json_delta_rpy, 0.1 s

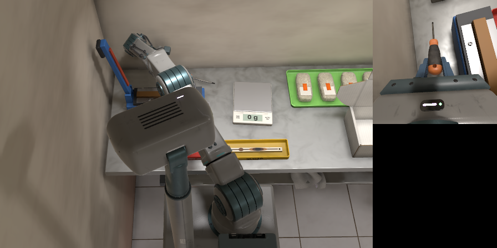R 683 199 916, 5 -59 -81, -99 8 -12, 32. Base. Camera -448 110 2315, 54 2 -84, 0 -100 -3

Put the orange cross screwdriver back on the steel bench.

{"arm": {"position": {"x": 0.8, "y": 1.9, "z": -6.5}, "rotation": {"roll": 4.1, "pitch": -0.3, "yaw": 0.4}, "grip": 0.26}}
